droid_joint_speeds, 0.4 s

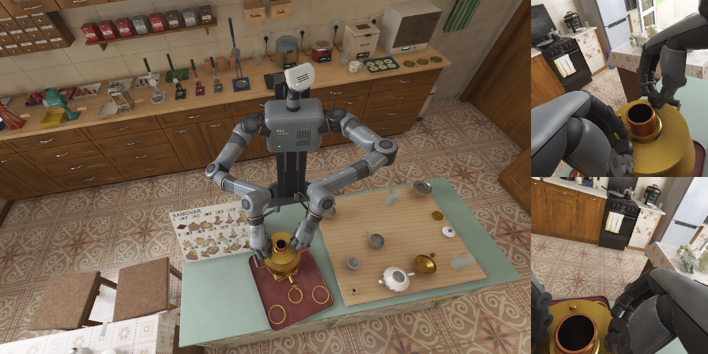R joints 53 47 -37 103 44 -79 72, 682 -129 280, 9 32 -94, 97 -25 1, 21, tips 17 27 123, 25 64 124, 6 65 124, -14 43 56. L joints 87 53 -78 102 73 -49 68, 641 -27 281, -8 -33 -94, -97 26 0, 20, tips 17 -29 123, 25 -67 125, 6 -65 124, -14 -42 56. Torso joints 612. Base. Camera 1034 -65 1238, -60 -7 -80, -1 100 -8

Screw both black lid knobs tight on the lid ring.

[0.25, -0.05, 0.22, -0.77, 1.49, 0.19, -2.37, 0.76, 0.000, -0.003, 0.001, 0.000, 0.004, 0.000, 0.000, 0.003, 0.000, 0.000, 0.000, 0.000, 0.22, -0.38, -0.21, 0.07, -0.66, -1.21, 2.16, 0.75, 0.000, 0.003, 0.000, 0.000, -0.005, 0.000, 0.000, -0.002, 0.000, 0.000, 0.000, 0.000, -0.002, 0.000, 0.000, 0.000]
